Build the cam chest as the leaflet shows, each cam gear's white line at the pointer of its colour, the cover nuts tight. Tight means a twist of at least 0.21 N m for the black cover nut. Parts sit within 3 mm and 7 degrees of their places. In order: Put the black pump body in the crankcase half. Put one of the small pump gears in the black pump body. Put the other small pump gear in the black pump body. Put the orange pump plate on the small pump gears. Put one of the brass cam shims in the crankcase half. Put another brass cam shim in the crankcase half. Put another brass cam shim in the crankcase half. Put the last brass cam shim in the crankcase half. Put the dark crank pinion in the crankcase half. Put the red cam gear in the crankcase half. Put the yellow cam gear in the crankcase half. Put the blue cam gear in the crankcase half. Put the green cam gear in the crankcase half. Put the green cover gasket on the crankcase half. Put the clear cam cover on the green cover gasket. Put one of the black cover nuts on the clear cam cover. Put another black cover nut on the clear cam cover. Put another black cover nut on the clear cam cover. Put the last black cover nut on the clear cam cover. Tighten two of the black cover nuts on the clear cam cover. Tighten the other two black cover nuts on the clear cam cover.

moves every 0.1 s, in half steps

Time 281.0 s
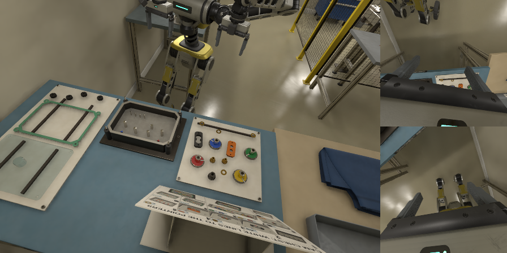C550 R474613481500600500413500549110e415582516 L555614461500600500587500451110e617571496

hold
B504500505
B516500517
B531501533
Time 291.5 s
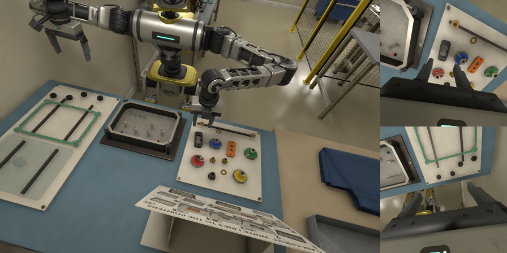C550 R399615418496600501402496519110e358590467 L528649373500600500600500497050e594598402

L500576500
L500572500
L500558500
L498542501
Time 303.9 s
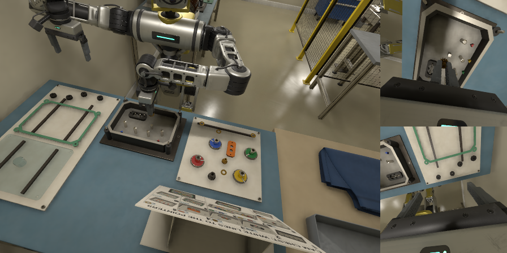C550 R399615418495600501402495520110e358590467 L473650387500600500489500401011e547596380

L401510554500492500500
L417526546499494503500
L437540537499494503500
L463540520
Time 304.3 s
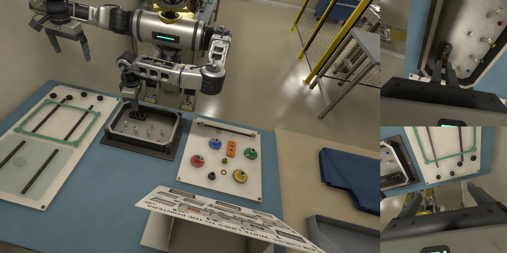C550 R399615418495600501402495520110e358590467 L457655395500600500493500400011e528599381

L486532507
L498520501
L500510500
L500504500
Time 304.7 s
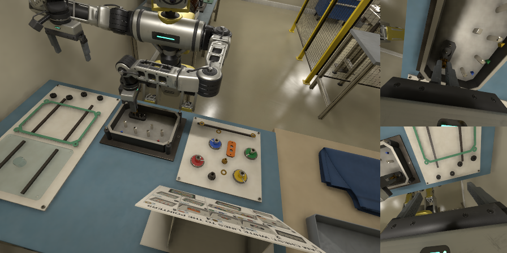C550 R399615418495600501402495520110e358590467 L455660396500600500494500400011e526601381

hold
hold
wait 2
L500502500500492500500
L500502500500484500500
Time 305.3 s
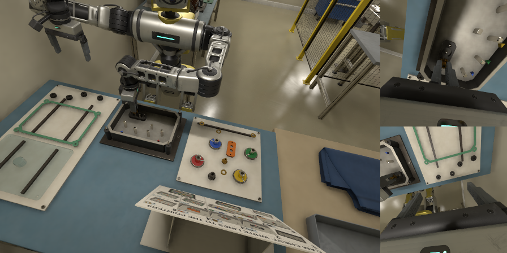C550 R399615418495600501402495520110e358590467 L455660396500600500494500400011e526602381

L500504500500480500500
L499504498500480500500
L499504498500480500500
L500504500500480500500
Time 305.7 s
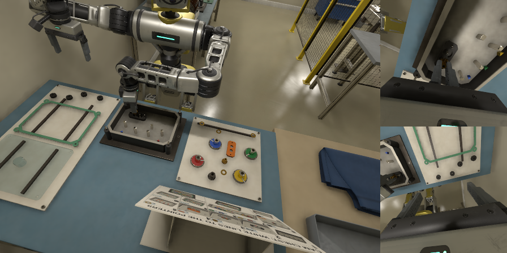C550 R399615418495600501402495520110e358590467 L455661396500600500511500401011e526602381

L501510502500486500500
L501518502500492500500
L500526500e498508501
L502530499e498508501
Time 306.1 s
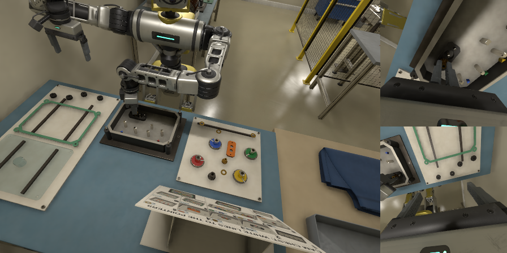C550 R399615418495600501402495520110e358590467 L455665396500600500518500402011e526604381

L502520499
hold
hold
hold
L502502499500500500515
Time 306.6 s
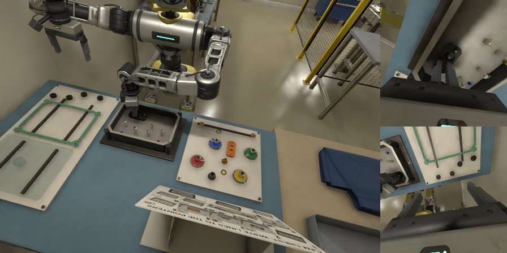C550 R399615418495600501402495520110e358590467 L455667396499600500518500402011e526605381

L502500499500500500508
hold
hold
hold
hold
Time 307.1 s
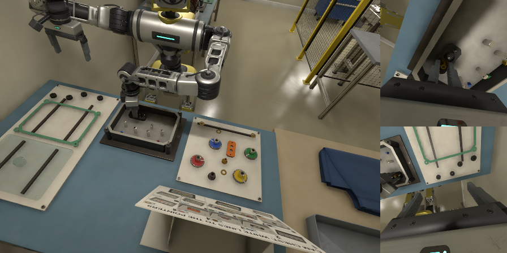C550 R399615418495600501402495520110e358590467 L455667396499600500518500402019e526605381

L500490500
L502472499
L516450492
L540436481
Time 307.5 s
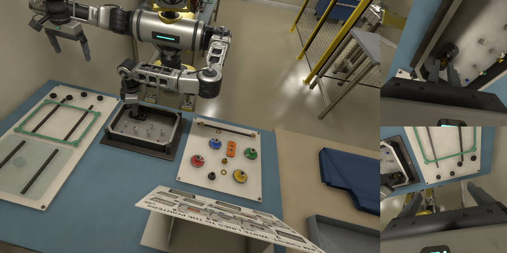C550 R399615418495600501402495520110e358590467 L457662396499600500518500402019e528602381

L568444466502502499504
L596468453
L612490445499502498500e614488502
L616498446499504498500
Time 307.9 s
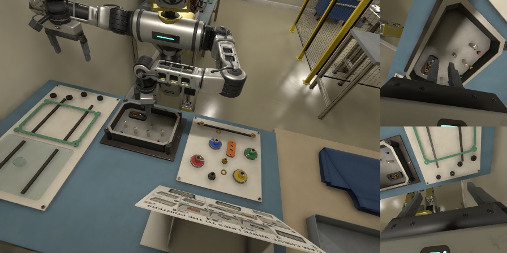C550 R399615418495600501402495520110e358590467 L475654386500600500517500401023e548598380

L616500446
L616500444500502500500
L616502444500502500500
L616500446499504498500
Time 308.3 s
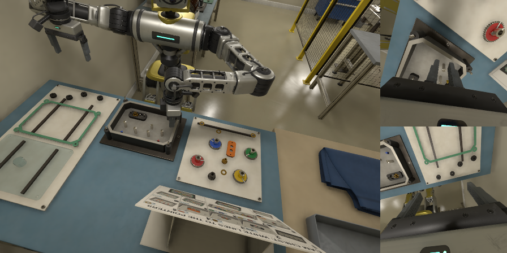C550 R399615418495600501402495520110e358590467 L500654374499600500515500401023e572599386

L616500446499504498504e584498547
L616500444e577494550
L616500444500502500500
L616500444
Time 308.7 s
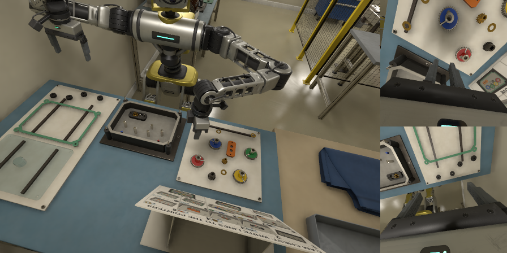C550 R399615418495600501402495520110e358590467 L525654362499600500512500401027e589599397

L614504444501504497500
L610510446
L596526453499502498500
L577546465498502501503
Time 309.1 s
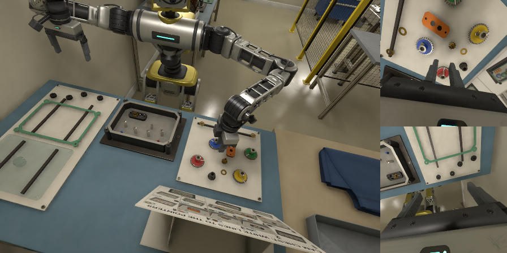C550 R399615418495600501402495520110e358590467 L546655352500600501511501401027e597601404

L549554477
L521546488499500498497
L505532496499500498500
L498518501
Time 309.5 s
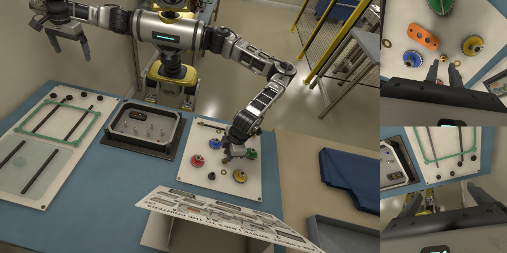C550 R399615418495600501402495520110e358590467 L555666348500600500510501400025e598604406

L500506500
hold
L500500500
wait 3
L500512500e499494498
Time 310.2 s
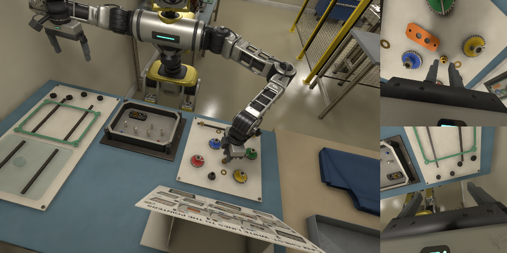C550 R399615418495600501402495520110e358590467 L555667348500600500510500400025e598604406

L500522500500498500500e500498500
L500524500
L500522500
L498516501
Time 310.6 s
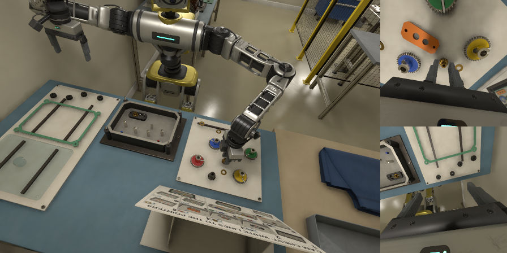C550 R399615418495600501402495520110e358590467 L555672348500600500511500401025e598605405

L498510501
L500504500
hold
L500500500500500500482
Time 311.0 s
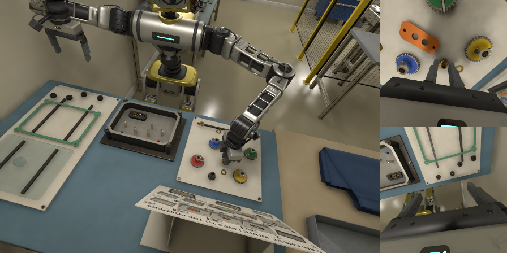C550 R399615418495600501402495520110e358590467 L555673348500600500510500401025e597605405

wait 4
L500500500500500500495
hold
hold
L500480500
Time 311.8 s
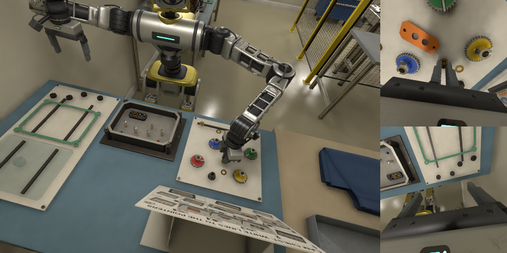C550 R399615418495600501402495520110e358590467 L555673348500600500510500401011e597605405

L498456501
L487430505
L473416514
L444418527500502500500
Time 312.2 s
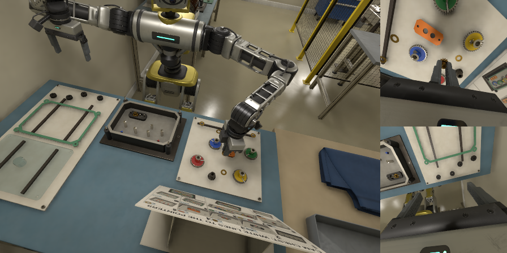C550 R399615418495600501402495520110e358590467 L551657350500600500511500401011e598602405

L416434542500506500500
L397462551500508500500e469478469
L390486554502506499500
L386498556502506499500
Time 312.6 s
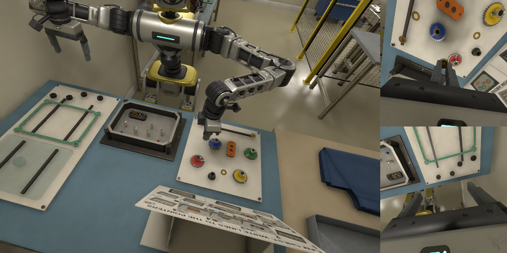C550 R399615418495600501402495520110e358590467 L529650361501600500506500400011e592597399

L386502556501506502500
L386500556501506502500
L385500558501506502500
L385500558501508502500e412488454
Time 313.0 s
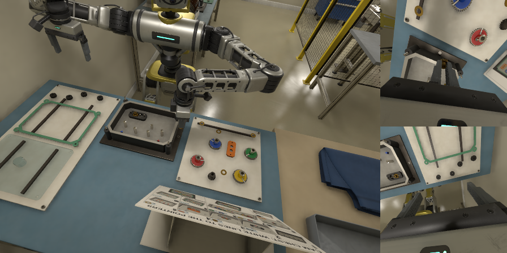C550 R399615418495600501402495520110e358590467 L504650374500600500501500400011e577597389

L386500556501508502500
L388500555500506500500
L386500556500506500500
L388502555500506500500
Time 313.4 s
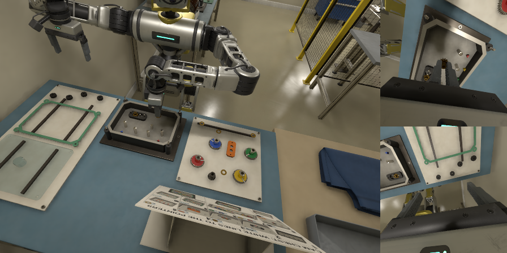C550 R399615418495600501402495520110e358590467 L480650386501600500496500400011e555596381

L394508553501506502500
L408524545501506502500
L428540536e424514503
L459542522
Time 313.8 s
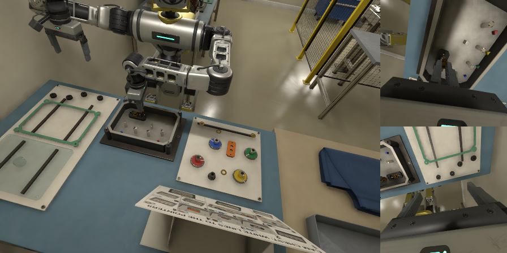C550 R399615418495600501402495520110e358590467 L462656395501600500493500400011e533598380

L484534508499502503500
L496522501
L499510498
L500504500
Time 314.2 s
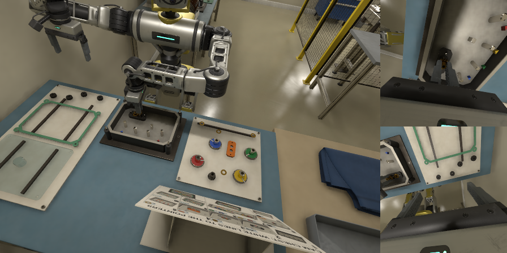C550 R399615418495600501402495520110e358590467 L461660395499600500492500400011e531600380

hold
hold
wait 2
L500506500
L500514500
